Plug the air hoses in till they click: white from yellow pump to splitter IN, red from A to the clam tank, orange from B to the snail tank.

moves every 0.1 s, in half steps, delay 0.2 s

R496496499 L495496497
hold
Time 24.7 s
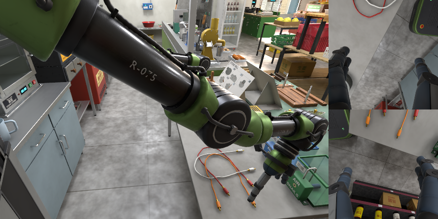C532 R583637349500600500587500549126t500425646i512574647m488574647e523552326 L527629464500600500413500451126t500575645i512426647m488426647e471543433

hold
hold
R495498497
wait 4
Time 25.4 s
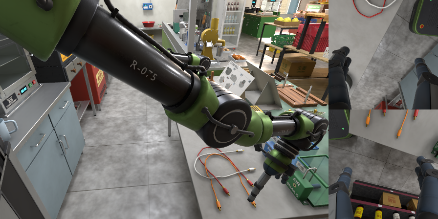C532 R583637349500600500587500549126t500425646i512574647m488574647e523552326 L527629464500600500413499451126t500575645i512426647m488426647e471542433

Rt500501500i500499500m500499500 L494498501500500498500t500499500i500501500m500501500
R492504500502494498500t500509500i500491500m500491500 L490504510499504494500t500491500i500509500m500509500
R488512500505488497500t500512500i500488500m500488500 L485512526496508487500t500488500i500512500m500512500
R482520500507480493500t500511500i500489500m500489500 L478518540496514479500t500489500i500511500m500511500
R478526500510476492500t500510499i500490499m500490499 L471522553495520473500t500489500i500511500m500511500
R469530500510470492500t500511500i500489500m500489500 L461526562498524469500t500489500i500511500m500511500
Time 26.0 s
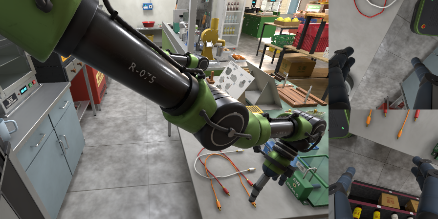C532 R582639349500600501585499552112t500435646i512564647m488564647e522553326 L527630466503600499412502453113t500566646i512436647m488436647e470544433

R466532497512466492500t500511500i500489500m500489500 L454526568498528467500t500489500i500511500m500511500
R460532496512462492500t500512500i500488500m500488500 L445526573501532465500t500489500i500511500m500511500
R454532493512458492500t500511498i500489497m500489497 L434524575503536466500t500489500i500511500m500511500
R447530490510454490500t500511494i500489493m500489493 L418520574505540464500t500489500i500511500m500511500
R442528486508450489500t500512488i500488487m500488487 L404516571509544467500t500489500i500512500m500512500
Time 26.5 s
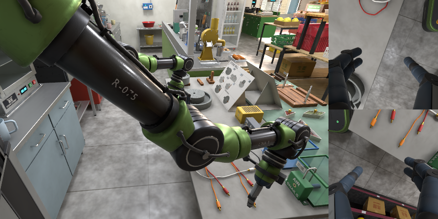C532 R577645349505599509572490569081t500450646i512548647m488548647e512563322 L519636479524597494407521469082t500550646i512451647m488451647e457555436

R434522481508448491500t500512485i500488486m500488486 L389512566512548470500t500489500i500512500m500512500
R429518476506446491500t500511489i500489490m500489490 L378508562516552473500t500488500i500512500m500512500
R425512469504446493500t500511494i500489495m500489495 L363504553521554478500t500488500i500512500m500512500
R419508466502444492500t500501500i500500499m500500499 L353500544524554482500i500508500m500508500
R416500461499444494500t500510495i500493497m500493497 L341494532525556489500t500490497i500508498m500508498
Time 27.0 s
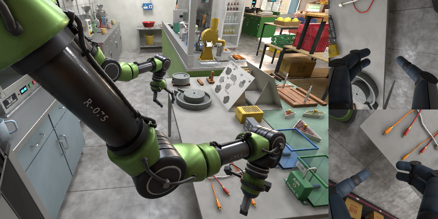C532 R565650346506598517543482588044t500468630i512530631m488530631e494574316 L500639493542590489409542501049t500534646i512468647m488468647e439567435

R413492456499444494500t500503499i500499500m500499500 L333490522525556495500t500496500i500503500m500503500
R414484450497444495500t500511495i500492498m500492498 L327486511528556501500t500491497i500507498m500507498
R413480446493446495500t500501502i500498501m500498501 L324482502529554508500t500482494i500514496m500514496
R415474445491446496500t500505499i500496499m500496499 L324478492527552516500t500497500i500502500m500502500
R416468443489448496500t500510496i500491497m500491497 L324474484527550520500t500492498i500507499m500507499
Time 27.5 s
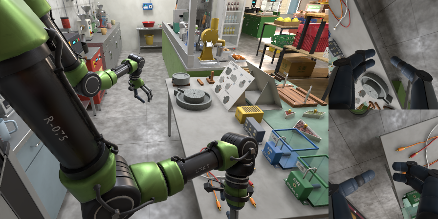C532 R548649338503598519506481598027t500478627i512523630m488523630e473582307 L468637499543589487421544541027t500522644i512477646m488477646e419577424

R420462441488450498500t500498501i500501501m500501501 L329470477526546525500t500511504i500494503m500494503
R422458440486454497500 L334466471523544527500
R428456439486458497500t500492504 L343462467520540531500
R434454442486462497500 L354458463518536532500
R441456446486464497500 L369458462516530532500
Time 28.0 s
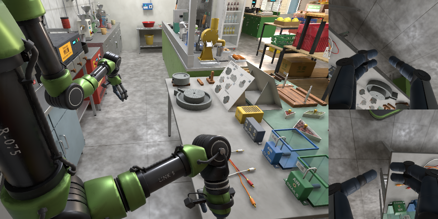C532 R532643327500599511471489595025t500479628i512521630m488521630e453583296 L434632497527596492435524572025t500522645i512480646m488480646e407583407

R448458451488468500500 L383458463512526531500i500499500m500499500
R456462457488474500500 L401462466511522529500
R464466464490478500500 L418466472508518524500
R476476475 L445478481505512517500
hold
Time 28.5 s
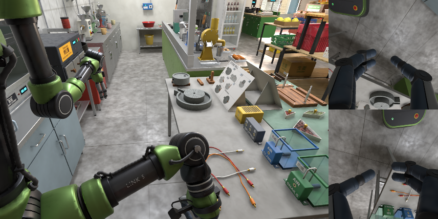C532 R521634317500600503450498587029t500477629i512523631m488523631e439581288 L409624490506600498448504585029t500524645i512478647m488478647e403583393

hold
L496498497
R498500500
hold
B501501500
